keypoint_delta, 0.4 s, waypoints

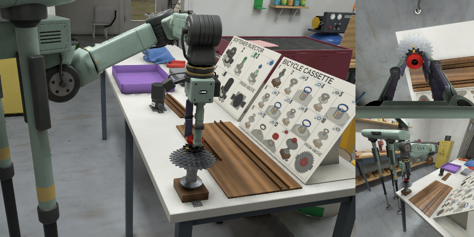R 61 355 787, 0 100 0, -15 0 99, 39. Base. Camera 1322, 2 37 93, 100 -5 0

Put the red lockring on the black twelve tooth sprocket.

R499509500499500507500500491 B500500500
